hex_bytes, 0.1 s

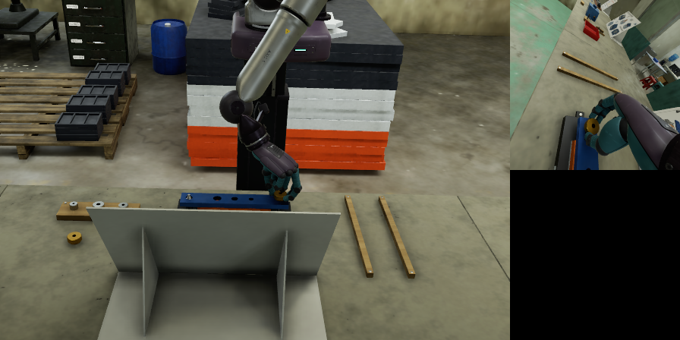R 86 696 1115, 0 100 0, 92 0 -39, 24, tips 16 28 124, 23 67 125, 6 66 124, -10 43 56, -22 42 51. Base. Camera 771, 2 49 87, 100 -4 0

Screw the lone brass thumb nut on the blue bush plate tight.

80E8017FF7FE804ADFE69800800800800800800800800800800800800800800800800800800
